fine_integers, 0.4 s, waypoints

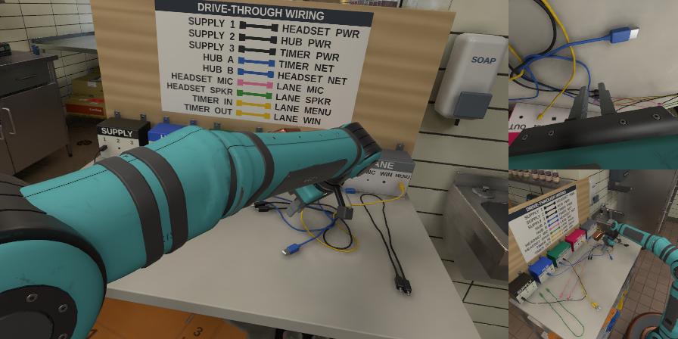R 593 -427 62, 41 28 -87, -56 83 0, 20. Base. Camera -28 -227 490, 88 -14 -46, -12 -99 6
59324,-42676,6168,-7774,25170,2082,1975,0,0,0

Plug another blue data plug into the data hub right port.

59608,-42535,5138,-7437,25264,2007,1975,12,2,0
